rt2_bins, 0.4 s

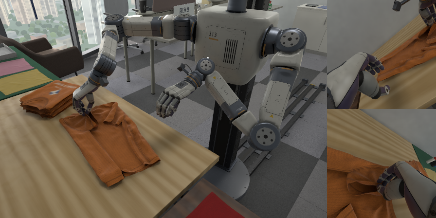R 549 -390 850, 2 -1 -100, 83 -55 2, 0, tips 16 45 121, 21 59 125, 4 57 123, -12 56 122, -28 57 109. L 414 -71 907, 41 -11 -91, -88 23 -42, 44, tips 14 -17 124, 21 -76 125, 4 -76 125, -13 -77 122, -28 -78 109. Base. Camera 978 353 1387, -66 -51 -55, -61 79 0

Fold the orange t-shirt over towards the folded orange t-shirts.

0 113 134 130 128 128 128 255 128 128 128 128 128 128 128 128 128 128 128 128 128 128 128 128 128 128 128 128 128 138 128 128 128 128 128 128 128 128 128 128 128 128 128 128 128 128 128 128
